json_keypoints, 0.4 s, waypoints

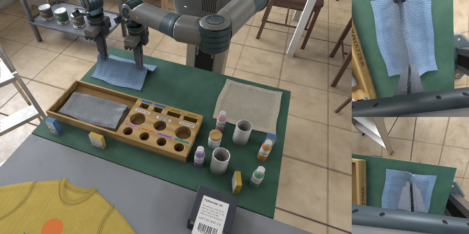R 422 -345 826, 0 0 -100, -100 -2 0, 5. L 419 -167 826, 0 0 -100, -100 -2 0, 5. Camera 1239 329 1579, -61 -24 -76, -38 92 2
{"right": {"points": [422.0, -345.4, 946.3, 434.9, -345.2, 826.3, 410.0, -345.7, 826.2]}, "left": {"points": [418.5, -166.4, 946.1, 406.2, -166.9, 826.1, 430.9, -166.2, 826.1]}}

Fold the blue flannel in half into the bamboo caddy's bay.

{"right": {"points": [424.2, -345.3, 1008.4, 439.8, -344.8, 888.8, 414.6, -345.5, 888.1]}, "left": {"points": [420.1, -166.3, 1008.0, 410.8, -165.9, 887.7, 435.6, -165.3, 888.3]}}
